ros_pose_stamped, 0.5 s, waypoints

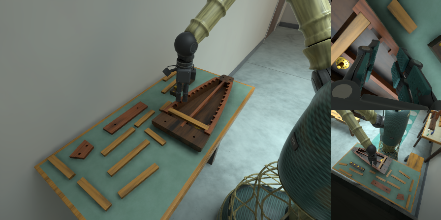R 609 -176 95, 0 1 -100, 18 -98 -1, 34. Base. Camera 492 466 587, 22 -71 -67, -96 -29 0
pose: {position: {x: 0.6088, y: -0.1758, z: 0.0955}, orientation: {x: -0.996, y: -0.088, z: -0.003, w: 0.003}}
gripper: {position: 0.0345}
base: {forward: 0.0000, left: 0.0000, turn_left: 0.000}

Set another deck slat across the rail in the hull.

pose: {position: {x: 0.6622, y: -0.2800, z: 0.0932}, orientation: {x: -0.928, y: -0.373, z: -0.004, w: -0.002}}
base: {forward: 0.0001, left: 0.0000, turn_left: 0.000}
